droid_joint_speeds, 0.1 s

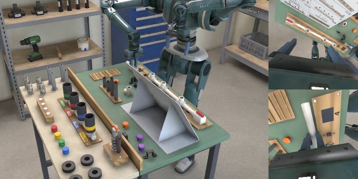R joints 82 42 -116 125 -114 69 14, 313 -148 75, 0 -1 -100, -97 25 0, 20. L joints -34 130 43 118 120 -77 50, 383 242 344, 0 0 -100, 0 -100 0, 110. Torso joints 489. Base. Camera 1554 1145 997, -59 -61 -52, -72 69 1

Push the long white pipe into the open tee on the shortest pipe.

[-0.33, -0.48, -0.02, 0.11, -0.38, 0.17, 0.69, 1.00, 0.00, 0.01, 0.01, 0.00, 0.01, 0.00, 0.01, 0.00, -0.002, 0.000, 0.000, 0.00]
